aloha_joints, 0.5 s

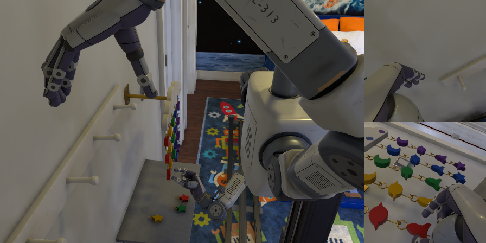R joints -16 18 -43 83 81 99 43, 343 -262 215, 93 -15 33, -15 -99 -3, 20, tips 15 23 124, 16 72 126, 7 44 64, -10 42 57, -22 41 52. L joints 0 136 43 73 125 -96 15, 415 368 921, 0 0 -100, -100 0 0, 96, tips 15 12 123, 21 -106 124, 4 -106 125, -13 -107 122, -28 -104 102. Torso joints 940. Base. Camera 310 763 1120, 1 -85 -53, -100 -1 0
[-0.008, 2.375, 0.745, 1.269, 2.178, -1.669, 0.267, 1.00, 0.015, 0.012, 0.123, 0.021, -0.106, 0.124, 0.004, -0.106, 0.125, -0.013, -0.107, 0.122, -0.028, -0.104, 0.102, -0.280, 0.311, -0.749, 1.448, 1.410, 1.730, 0.753, 0.21, 0.015, 0.023, 0.124, 0.016, 0.072, 0.126, 0.007, 0.044, 0.064, -0.010, 0.042, 0.057, -0.022, 0.041, 0.052, 0.940, 0.000, 0.000, 0.000]

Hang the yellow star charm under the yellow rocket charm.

[-0.008, 2.375, 0.745, 1.273, 2.178, -1.668, 0.269, 1.00, 0.015, 0.012, 0.123, 0.021, -0.106, 0.124, 0.004, -0.106, 0.125, -0.013, -0.107, 0.122, -0.028, -0.104, 0.102, -0.375, 0.266, -0.698, 1.558, 1.559, 1.556, 0.467, 0.33, 0.015, 0.014, 0.124, 0.016, 0.080, 0.126, 0.007, 0.044, 0.074, -0.010, 0.040, 0.065, -0.021, 0.039, 0.059, 0.941, 0.000, 0.000, 0.000]
